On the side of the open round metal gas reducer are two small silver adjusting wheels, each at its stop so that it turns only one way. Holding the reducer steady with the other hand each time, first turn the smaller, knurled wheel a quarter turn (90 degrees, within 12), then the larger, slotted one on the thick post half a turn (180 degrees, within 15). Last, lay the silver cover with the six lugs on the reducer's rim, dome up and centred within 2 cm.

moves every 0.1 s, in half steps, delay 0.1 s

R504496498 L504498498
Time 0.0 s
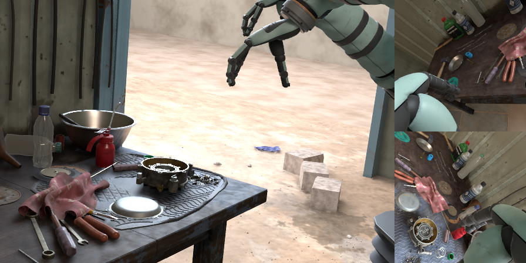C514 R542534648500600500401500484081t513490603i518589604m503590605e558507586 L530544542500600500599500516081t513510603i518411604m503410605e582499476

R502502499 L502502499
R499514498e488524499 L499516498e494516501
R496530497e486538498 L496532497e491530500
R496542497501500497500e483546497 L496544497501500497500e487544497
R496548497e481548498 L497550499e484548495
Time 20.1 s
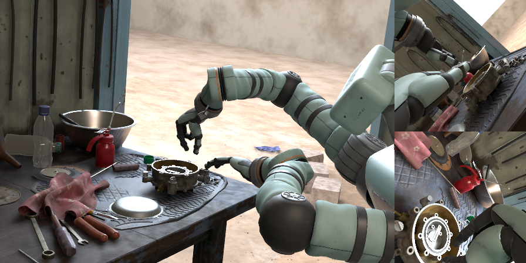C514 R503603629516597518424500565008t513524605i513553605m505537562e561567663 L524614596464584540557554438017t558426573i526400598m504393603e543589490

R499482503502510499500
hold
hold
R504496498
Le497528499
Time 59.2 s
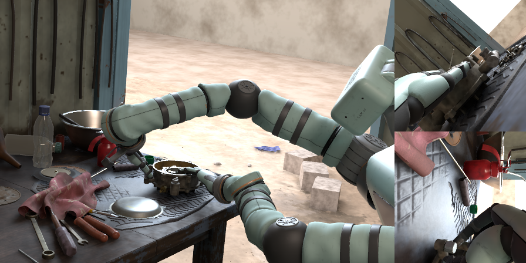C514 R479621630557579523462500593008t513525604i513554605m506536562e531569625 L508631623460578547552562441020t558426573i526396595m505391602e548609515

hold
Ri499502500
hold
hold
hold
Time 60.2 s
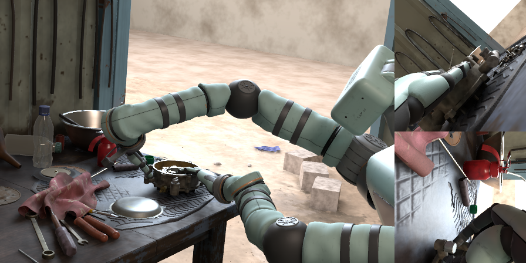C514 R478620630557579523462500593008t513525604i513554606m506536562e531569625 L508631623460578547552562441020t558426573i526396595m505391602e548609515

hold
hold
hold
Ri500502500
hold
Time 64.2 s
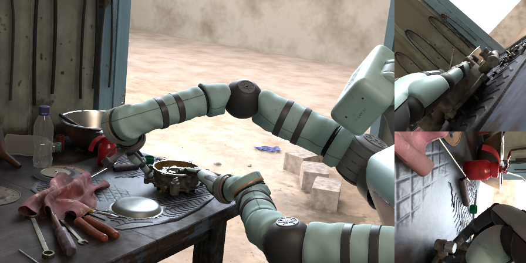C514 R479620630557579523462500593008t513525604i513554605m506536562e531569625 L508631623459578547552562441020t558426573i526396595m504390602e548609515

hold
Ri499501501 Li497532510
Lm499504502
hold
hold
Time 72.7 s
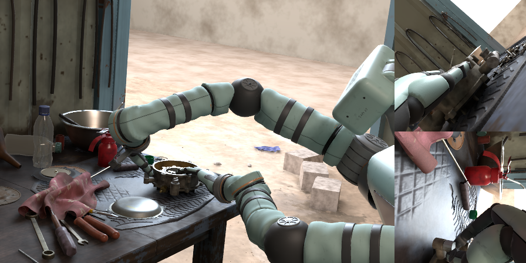C514 R479621631555579528454500589000t512533603i514545605m506538553e533569629 L508630623459578547552562441020t558426573i526397595m505390602e548609515

hold
hold
hold
hold
Rt507523488i505476487
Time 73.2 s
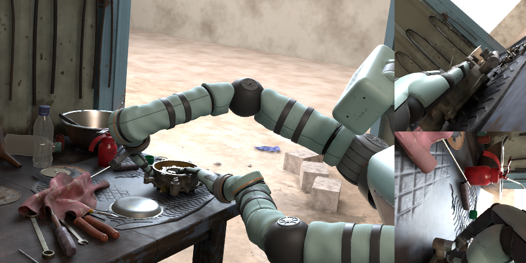C514 R479621631555579528454500589000t512533603i514545605m506538553e533569629 L508630623459578547552562441020t558426573i526397595m505390602e548609515

hold
hold
hold
Lm500501500
R494498496
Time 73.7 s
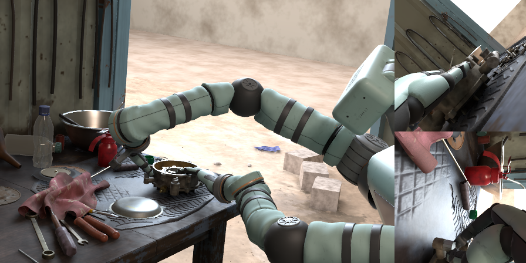C514 R479621631555579528454500589000t513533603i514545605m506538553e533569629 L508630623459578547552562441020t558426573i526397595m505390602e548609515

Li497532510
hold
Rt505517493i503482492
Rt502505498i501495498
Rt500499500i500501500
Rt500499500
Rt500499500i499502500
Rt501498500i500503500 Li498533509
Rt501496500i500505500
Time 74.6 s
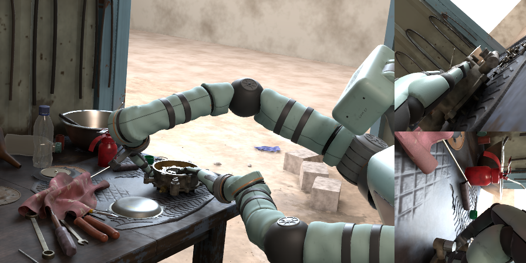C514 R479621631555579528454500589000t512531603i514546605m506538553e532569629 L508630623459578547552562441020t558426573i526396595m505390601e548609515

Rt500496500i499506500 Lm499502501
Ri499506500 Li498533509
Rt500500499i499506501
Rt500501500i499507501 Lm500501501
hold
Ri499507501
R493496499500502500500i499508501
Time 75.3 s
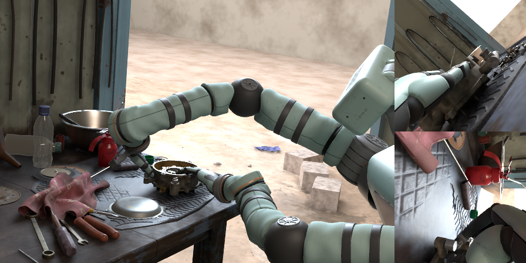C514 R479621631555579528454500589003t513528603i513549604m506538553e532569628 L508630623459578547552562441020t558426573i526397595m505390602e548609515

R492498497500506500500
R491498500500508500500i499508502 Li497533509
R491496500500510500500
R492498501500510500500
R495498502501508502500
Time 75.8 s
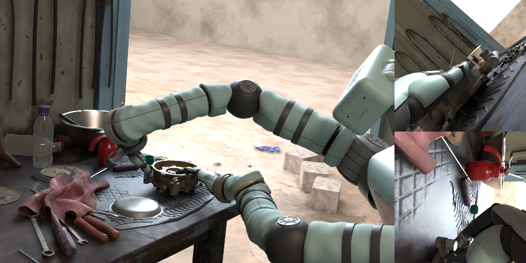C514 R479621630557579524461501592003t513528603i513551605m506538553e531569626 L508630623459578547552562441020t558426573i526397595m505390602e548609515

hold
R496498502500500500500
Li498534509
Ri499507501
R495498502
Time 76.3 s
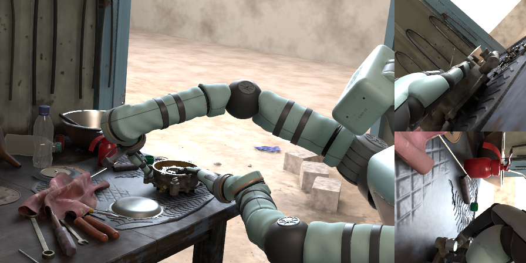C514 R479621630557579522464500593003t513528603i513551605m506538553e531570625 L508630623459578547552562441020t558426573i526397595m505390602e548609515

R491500504500500500500
R489500505
Ri499508502 L498522501m500502501
R498500501500500500500i500501501
Ri500495499
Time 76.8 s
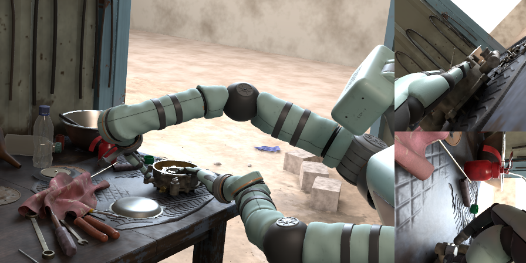C514 R477621631558579522465500594007t512527604i512557606m506538553e530571624 L507630623459578547552562442020t558426573i527397595m505391602e548609515

Ri501494499
R501500502t500501499
Ri500497499 Li496533509m499501500
R499500503
R498502505t500502499i500499500
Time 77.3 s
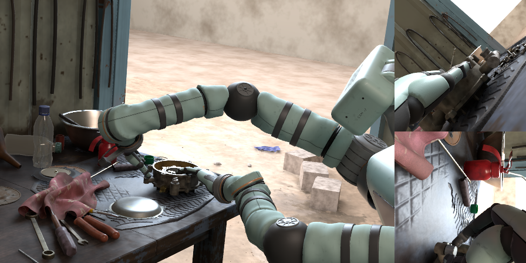C514 R478621631557579521465500594005t513527603i513551605m506537553e530570624 L507630623459578547552562442020t558426573i527397595m505391602e548609515

hold
R501502502
Rt501504499
hold
Rt501504499 Lm499501501
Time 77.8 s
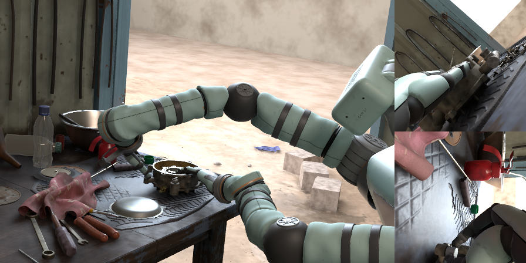C514 R477621631557579522465500594006t512526603i513551605m506537553e530571624 L508630623459578547552562441020t558426573i526397595m505391601e548609515

R504498498500496500500t501505499
R505496498500492500500t501506499
R504496498500494500500
R503498501500496500500t501505499
hold
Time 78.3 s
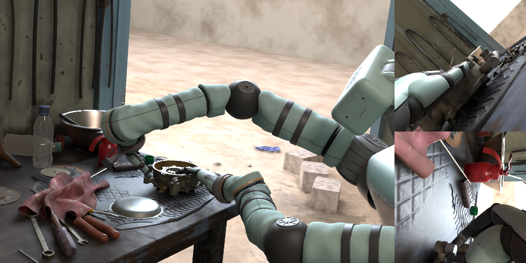C514 R478621630556579524461500592003t513529603i513551605m506537553e531570625 L508630623459578547552562441020t558426573i526397595m504390602e548609515

Lm500502501
Rt500504498
hold
Rt499497501i500497500m499499510
Rt499495502i501495500
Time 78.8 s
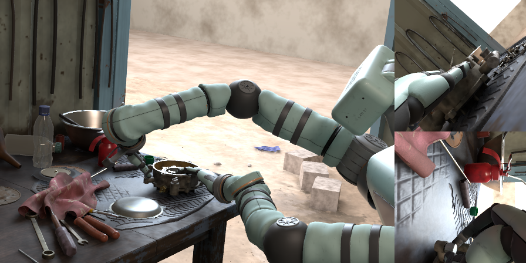C514 R478621631556579524460500592003t514529602i513551605m506537553e531570626 L508630623459578547552562441020t558426573i526397595m505391602e548609515

Rt499495502
Rt499498501i500498500
Rt501511497i502489495m500500499
Rt502522492i504479490m501500497 Lm500501501
Rt503526489i505475486
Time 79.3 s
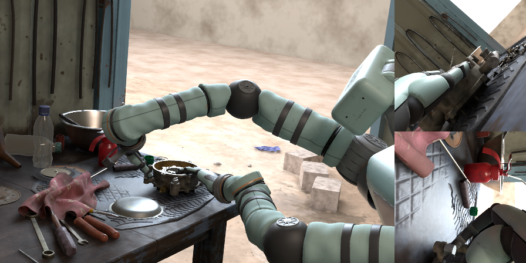C514 R478621631556579524460500592001t513528604i514547605m505536562e531570626 L508630623459578547552562441020t558426573i526397595m505391602e548609515

Rm500500497
Ri505476487m500500497
hold
Rm500500497
hold
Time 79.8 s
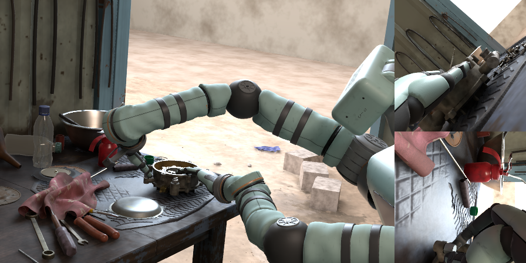C514 R478621631556579524460500592000t513529603i514546605m505537558e531570626 L508630623459578547552562441020t558426573i526397595m505390602e548609515

hold
R498500496500488500500m500500498
R498500496500476500500
R500498496500472500500
R500498496500474500500i505475486m500501498
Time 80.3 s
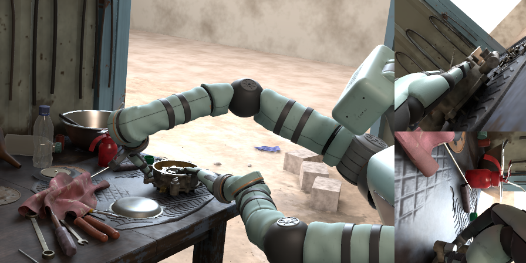C514 R478621631553579531450500587000t513530603i514547605m505537555e532569629 L508630623459578547552562441020t558426573i526397595m505390602e548609515

R498500496500484500500 Li498534509
hold
Lm500502500
hold
R497498497500496500500
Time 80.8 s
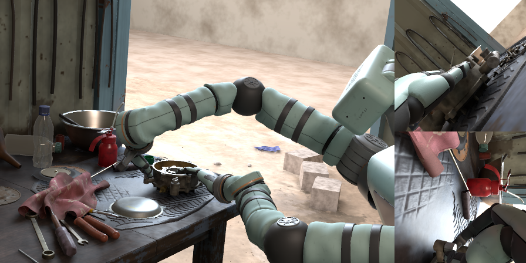C514 R479621631550579536442500582000t514530603i514547605m505538553e534569632 L507630623459578547552562442020t558426573i526397595m505391602e548609515

R498500496500488500500
R498500496498478501500 Lm500501501
R498498496497472499500
R499498494499474498500
R498498495500484500500 Lm500501501
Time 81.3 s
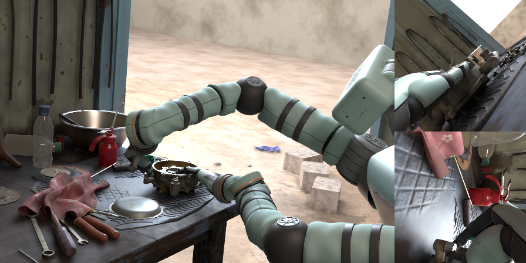C514 R479621631544579543430500571000t513531603i514545604m505538553e536569637 L507630623459578547552562442020t558426573i526397595m505391602e548609515

R498498495
R498498495500498500500
hold
R498498495500496500500
R497498493500488500500e500512509
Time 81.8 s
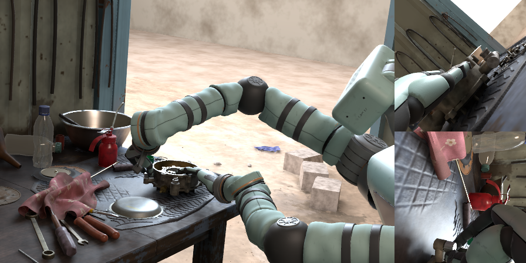C514 R479621631542579546426500568000t514531603i514545604m505538553e537570638 L507630623459578547552562442020t558426573i526397595m505391602e548609515

R496498491500478500500 Li497534509e501488508
R497498493500472500500 Lm500501500
R499498494498474501500 L500520500i497534509
R498500495498484501500t500521491
R497500493500492500500 Lm500500501
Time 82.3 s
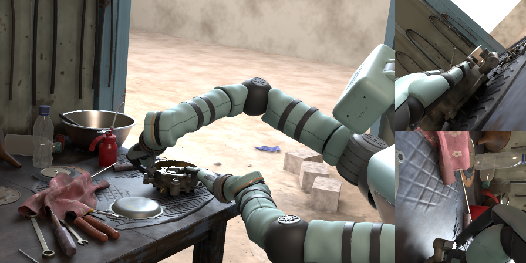C514 R479621631533579552415500553000t515531603i514545604m505538553e540571644 L508630623459578547552562442020t558426573i526397595m505391602e548608515

hold
hold
Rt499516494i504481491
Rt499505498i501493497
Rt500499500i500501500
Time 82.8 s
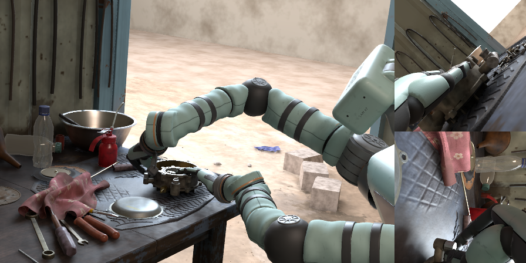C514 R479621631531579553414500551000t515531603i514546605m505538553e540572644 L507630623459578547552562442020t558426573i526397595m505390602e548608515

Rt500499500
Rt501498500i500501499
R499498498t501498500i500501499 Lm499502500
hold
hold
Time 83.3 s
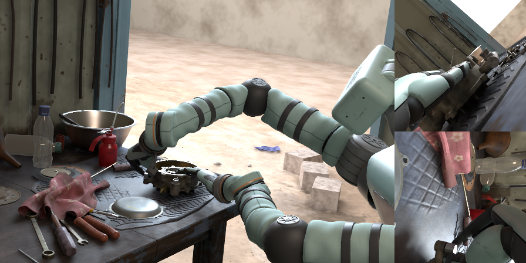C514 R478621630531579553414500550004t514527603i513550605m505538553e540572644 L507630623459578547552562441020t558426573i526397595m505391602e548608515

Ri500499500
hold
hold
hold
hold
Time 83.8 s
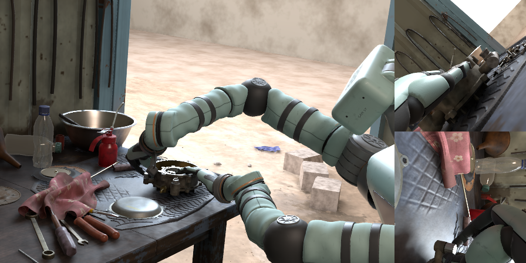C514 R478621630531579553414500550004t515527603i513550605m505538553e540571644 L507630623459578547552562441020t558426573i526397595m504391601e548608515

hold
R501500502i500498500
Lm500500501
Ri500498499
hold
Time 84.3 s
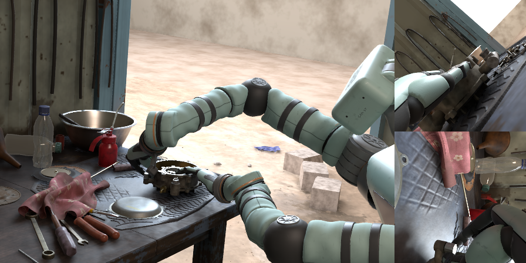C514 R478621630531579553414500550004t515527603i513550605m505538553e540571645 L507630623459578547552562441020t558426573i526397595m504390602e548608515

hold
Lm500501500
hold
R502498499
hold
